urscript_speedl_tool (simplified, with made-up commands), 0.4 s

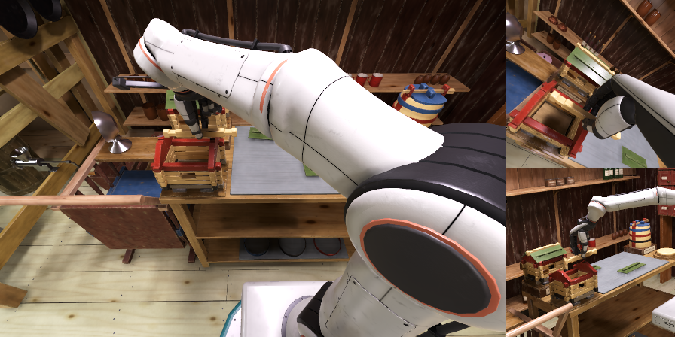R -162 392 514, 2 100 0, -1 0 100, 13, tips 21 50 176, 34 83 178, 9 83 178, -14 61 80, -31 59 72. Base. Camera 634, 0 74 67, 100 0 0

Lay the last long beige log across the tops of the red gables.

speedl(in_tool([0.123, 0.019, 0.041, 0.00, 0.00, 0.00]), a=5)
rq_move(255)
set_thumb([0.000, 0.000, 0.000])
set_index([0.000, 0.000, 0.000])
set_middle([0.000, 0.000, 0.000])
set_ring([0.000, 0.000, 0.000])
set_little([0.000, 0.000, 0.000])
set_base([0.000, 0.000, 0.000])
